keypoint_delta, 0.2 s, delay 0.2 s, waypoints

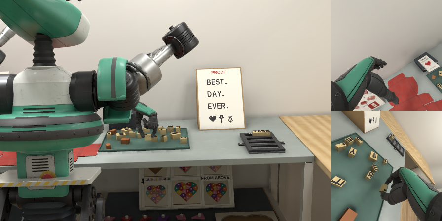R -87 498 1606, -1 99 -13, 100 0 -3, 10, tips 15 29 124, 15 66 125, 6 43 72, -10 40 64, -22 39 58. L -406 150 1786, 0 100 0, -1 0 -100, 96, tips 15 12 123, 21 -106 124, 4 -106 125, -13 -107 122, -28 -104 102. Base. Camera 551, -1 25 97, 100 4 0

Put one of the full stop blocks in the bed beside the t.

R554480510523501496501499504t501511497i501489497m500500495r500500495l501501497 L501500500499500499499501499 B500500500
